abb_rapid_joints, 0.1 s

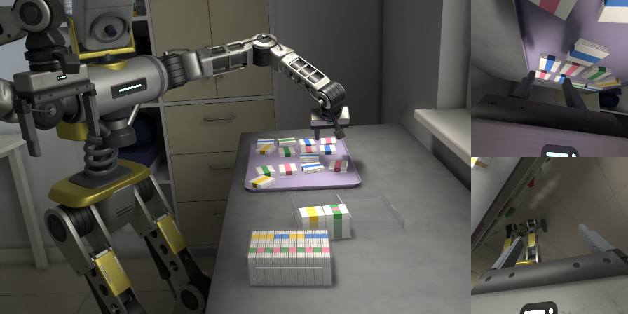R joints -6 113 33 114 -57 102 -144, 316 -342 308, 0 0 -100, 0 -100 0, 110. L joints 103 56 -126 81 -103 99 -36, 417 504 76, -32 57 -76, -87 -50 0, 55. Torso joints 366. Base. Camera 1012 -797 518, -56 76 -33, 82 57 -8
T_ROB_R: MoveAbsJ [-6.1,113.3,33.1,114.0,-57.4,102.5,-144.2], vmax, fine, tool0;
T_ROB_R: g_MoveTo 110.0;
T_ROB_L: MoveAbsJ [102.7,55.8,-126.4,81.0,-103.2,98.6,-36.3], vmax, fine, tool0;
T_ROB_L: g_MoveTo 54.7;
Set_torso [365.7];
Set_base [0.0,0.0,0.0];

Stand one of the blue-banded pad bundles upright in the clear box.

T_ROB_R: MoveAbsJ [-6.0,113.5,33.3,113.7,-57.2,102.7,-144.3], vmax, fine, tool0;
T_ROB_L: MoveAbsJ [102.2,56.0,-128.8,80.3,-105.4,98.5,-37.2], vmax, fine, tool0;
Set_torso [363.6];
Set_base [-0.1,0.0,0.0];
